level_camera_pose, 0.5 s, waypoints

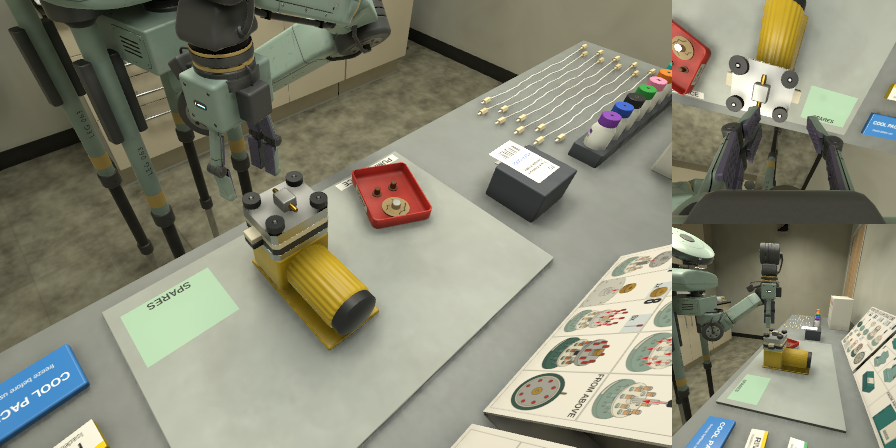R -111 346 405, 1 100 0, -57 1 -82, 59. Base. Camera 574, 1 74 67, 100 -2 0
R472587351501600500443501418059 B500500500

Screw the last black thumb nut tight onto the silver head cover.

R439587346500600500443500418060
